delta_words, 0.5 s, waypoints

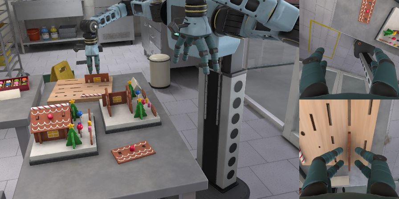R -302 475 1447, 0 100 0, -11 0 99, 27, tips 19 -22 131, 19 21 131, -19 22 131, -19 -21 131. L 119 262 824, 0 100 0, -56 0 83, 112, tips 19 66 131, 19 -66 131, -19 -66 131, -19 66 131. Base. Camera 563, -2 41 91, 100 4 0

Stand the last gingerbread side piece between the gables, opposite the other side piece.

R left 1 down 30 tipaway 0 close 19t500510500i500491500m500490500r500510500 L right 0 B500500500
